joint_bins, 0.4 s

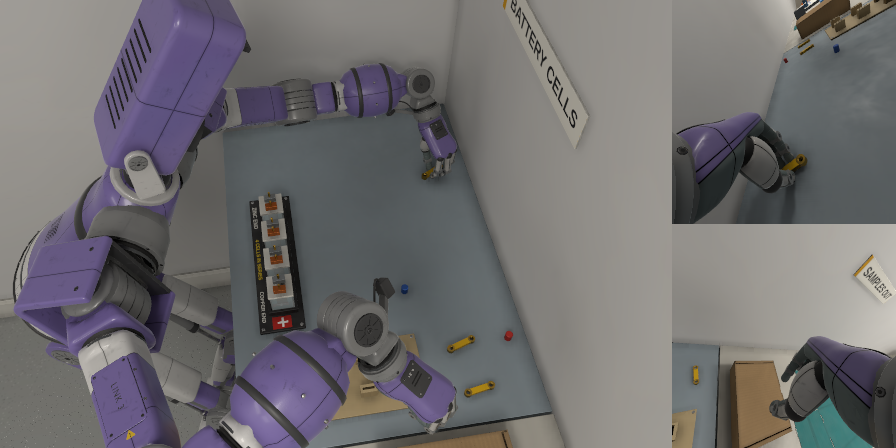R joints 138 61 -97 115 -113 87 -103, 534 -269 292, 0 0 -100, 91 -42 0, 19, tips 16 23 125, 15 70 125, 6 43 74, -10 40 66. L joints 70 42 -15 47 77 -77 -74, 568 417 15, 0 0 -100, -63 77 0, 9, tips 15 -32 124, 24 -57 125, 7 -56 125, -10 -40 65. Torso joints 395. Base. Camera 472 -580 1179, -9 57 -82, 99 10 -4

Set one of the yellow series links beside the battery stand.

128 128 128 128 128 128 128 49 128 128 128 128 128 128 128 128 128 128 128 128 125 130 129 136 128 127 134 0 129 124 126 128 131 127 128 130 127 128 128 126 128 128 128 128
